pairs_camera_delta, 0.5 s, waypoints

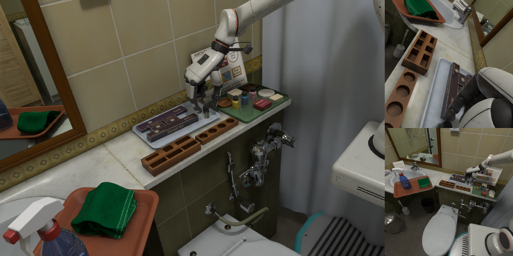R 49 -77 1062, 12 83 55, -91 31 -27, 18, tips 21 38 176, 21 94 178, 9 62 105, -14 57 94, -30 55 85. Base. Camera 577, -12 -83 -55

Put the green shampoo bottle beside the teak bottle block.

position x=-1 y=+1 z=+0 grip=-6 thumb thumb_x=+0 thumb_y=+4 thumb_z=+0 index index_x=+0 index_y=-4 index_z=+0 middle middle_x=+0 middle_y=+0 middle_z=-1 ring ring_x=-1 ring_y=+0 ring_z=+0 little little_x=+0 little_y=+0 little_z=+0 | base forward=+0 left=+0 turn_left=+0.0
